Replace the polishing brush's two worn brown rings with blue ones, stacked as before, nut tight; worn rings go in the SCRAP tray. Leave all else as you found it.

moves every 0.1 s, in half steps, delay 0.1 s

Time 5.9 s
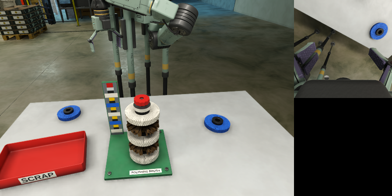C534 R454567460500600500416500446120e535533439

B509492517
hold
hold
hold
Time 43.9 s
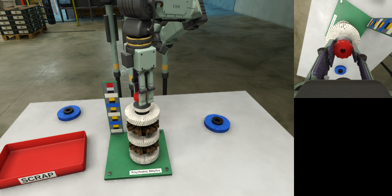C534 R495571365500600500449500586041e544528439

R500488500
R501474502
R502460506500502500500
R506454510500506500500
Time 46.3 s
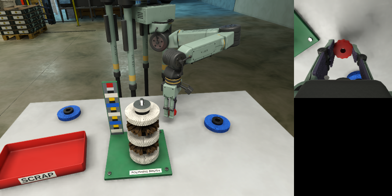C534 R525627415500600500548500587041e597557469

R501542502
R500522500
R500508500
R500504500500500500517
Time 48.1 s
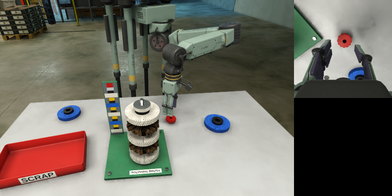C534 R525617413500600499552501585059e597555469

R475408461502526499500e468472464
R471410456500530500500e462472460
R470412454500530500500e458468461
R469414452500532500500
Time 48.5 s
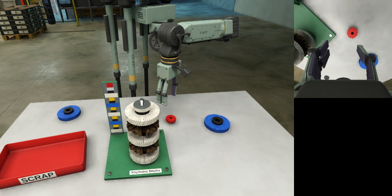C534 R519597405500600500568500573071e590547462

R468418448500534500500
R467426447500534500500
R466434445500534500500
R466444445497536499500
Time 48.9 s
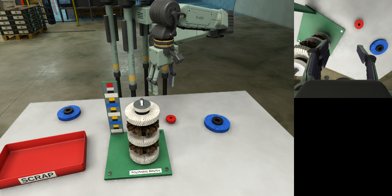C534 R512580394500600501584500554071e579541453

R464452446497536499500
R464462446499536498500
R466468445500536500500
R466476445498536501500
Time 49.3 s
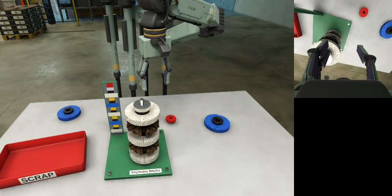C534 R505569381500600501596500529071e566537444

R466484445498534501500
R468492448497532499500
R469500452497532499500
R476514462498526501500
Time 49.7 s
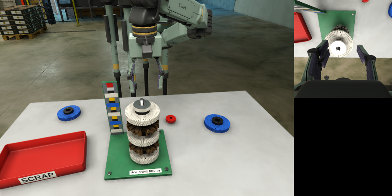C534 R498566370500600500600500503071e551537437

R486530476498516501500
R495544487
R498550494499502498500
R500540500
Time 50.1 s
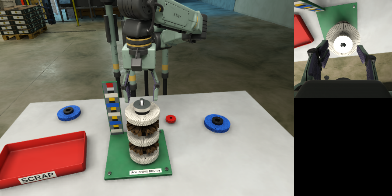C534 R495573365500600500600500493071e546540434

R500524500500500500460
R500510500498500501460
R500504500498500501460
R500502500500500500460
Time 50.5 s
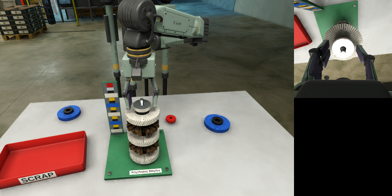C534 R495578365500600500600500492063e548543433

R500500500500500500460
R500500500500500500460
R500500500500500500490
R500500500500500500490
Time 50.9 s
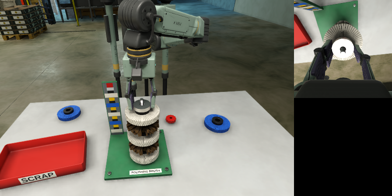C534 R495578365500600500600500492052e548543433

R500500500500500500490
hold
hold
R500488500
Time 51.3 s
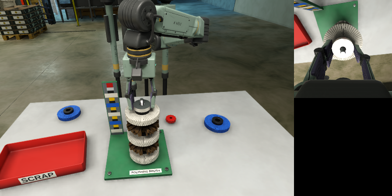C534 R495578365500600500600500492052e548543433

R500474500
R498452501
R501436502
R508436508500504500500
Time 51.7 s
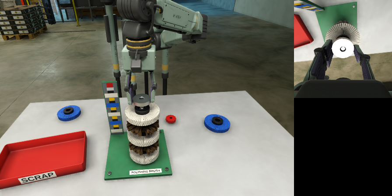C534 R495571365500600500600500492052e546540434

R517450515500510500500
R530470526500518500500
R540494538500526500500
R543514547502530499500e571518520
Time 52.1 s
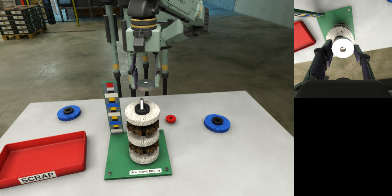C534 R499562370500600499598500483052e548535437

R541526552502534499500
R529538555503536501500
R518550558503536501500e564518529
R506564556502536499500e554512530
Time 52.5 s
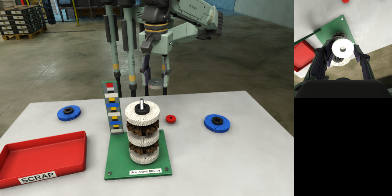C534 R507568381500600499591500457052e563539442

R495574556502536499500e546524522
R487582557501534502500
R481586558501534502500
R480586556502534499500
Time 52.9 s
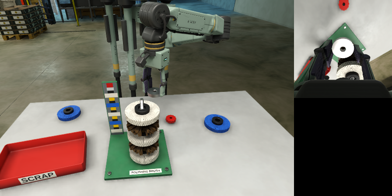C534 R505585394500600499576499435052e574544447

R479584554502532499500
R479586554501532502500
R481584553501532502500
R484584546502528499500
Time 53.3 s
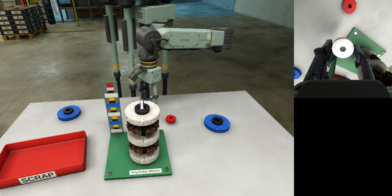C534 R501604406500600499558500418052e579555448

R488588538502522499500
R491588525501516502500
R495584515501510502500e510550502
R499574507500504500500e504542500
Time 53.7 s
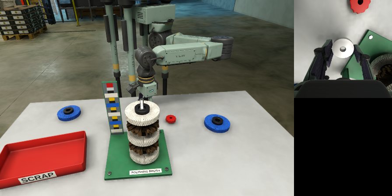C534 R498623413500600500544500410052e581564448

R499556503e502530499
R500536500
R499520498
R499510498
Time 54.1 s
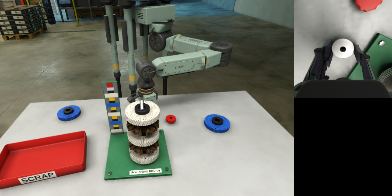C534 R498634414500600500544500410052e582571448

R500504500500500500517
R500502500
R500502500
hold
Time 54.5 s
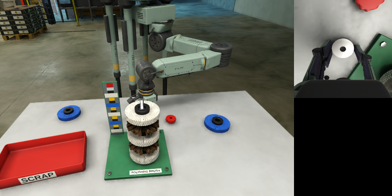C534 R498636413500600500544500410061e581572448

hold
hold
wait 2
R500488500
R500470500
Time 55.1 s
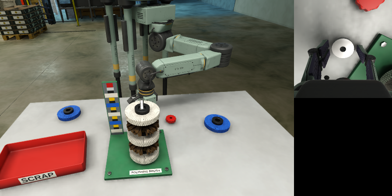C534 R498636413500600500544500410069e581572448

R500444500
R501422497500502500500
R501408493500510500500
R499400487500516500497
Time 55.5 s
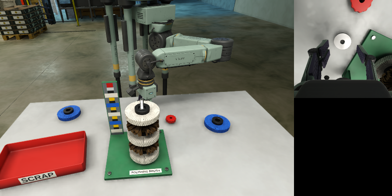C534 R498622413500600500542500409069e581566448

R496394480500522500500
R498396475502528499500e481442495
R498398470502534499500e478432498
R498398468500536500500e475440497
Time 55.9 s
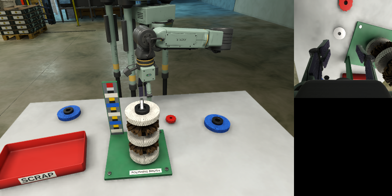C534 R498599408500600500525500403066e579555447

R496412469500536500500
R497422467500538500500
R497432467500538500500
R497440467500538500500
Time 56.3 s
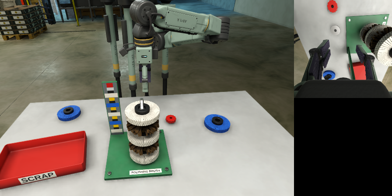C534 R497580401500600500496500400066e573545446

R498454468499536498500e473464498
R497460467497536499500e475460502
R497468467498536501500
R497476467500538500500
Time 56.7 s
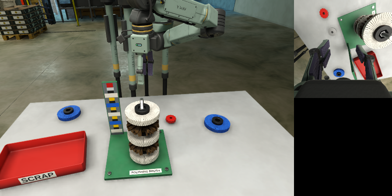C534 R497569394500600500469500405066e567538444

R500486468499536498500
R497490467498538501500
R498496468500538500500
R500500468499538498500
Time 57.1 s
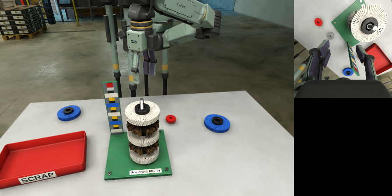C534 R496566387499600500443500418066e561538441

R497502467498538501500
R498502468498536501500
R498500468500536500500e479488496
R498500468499536498500e478480498
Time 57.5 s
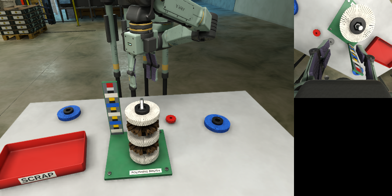C534 R496566380500600500423500437066e557540438

R497498467497538499500e475490493
R497500467498538501500
R497502467500538500500
R498502468500536500500
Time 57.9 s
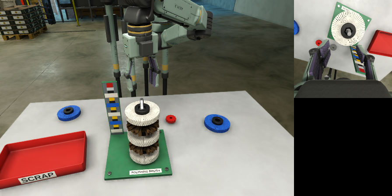C534 R495566373500600500408500461066e551538436

R497502471500534500500
R499506472498532501500
R498522479498526501500
R500540485499518498500
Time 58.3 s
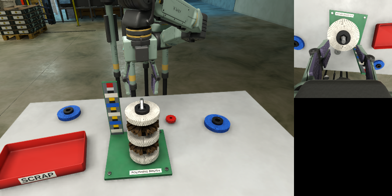C534 R495567367500600500401500485066e546539434

R499554492
R498556496500502500500
R500544500
R500526500498500501460
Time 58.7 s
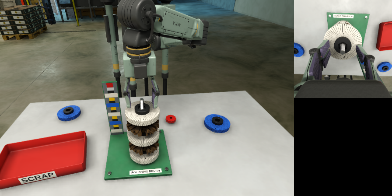C534 R495579365500600501400500491066e547544432

R500512500498500501460
R500504500500500500460
R500500500500500500460
R500500500500500500460
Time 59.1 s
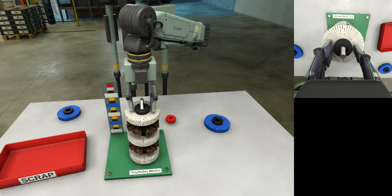C534 R495581365500600500400500491049e549546432

R500500500500500500460
R500500500500500500490
R500500500500500500490
R500500500500500500490
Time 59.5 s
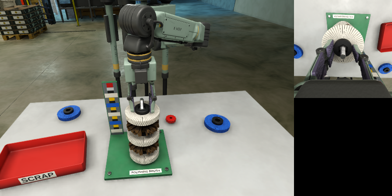C534 R495581365500600500400500491046e549546432

hold
hold
R500486500
R500470500
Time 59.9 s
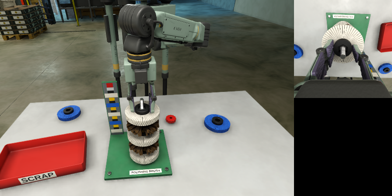C534 R495581365500600500400500491046e549546432

R499446503
R501430502
R502422499
R504422498
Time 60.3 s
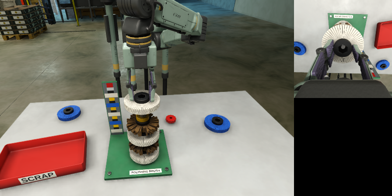C534 R495569365500600500400500491046e546541433

R522442500
R545464499
R576492496
R592518496
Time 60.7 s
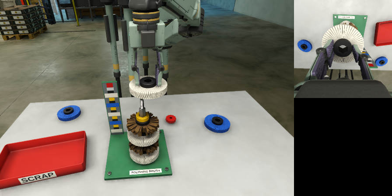C534 R502557365500600500400500492046e543535435

R595544495
R585562495
R570582497
R553592497
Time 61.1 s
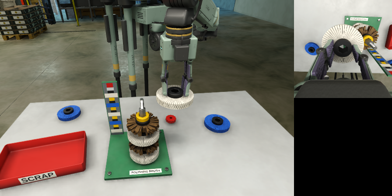C534 R521568364500600500400500491046e558539439

R545598499e553534517
R543602499e549534519
R543600499e543542515
R540598496e535548511
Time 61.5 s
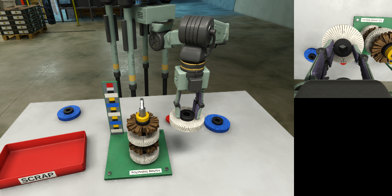C534 R531591364500600500400500492046e570548442

R536598498e530546509
R532598498
R523596499
R513590499
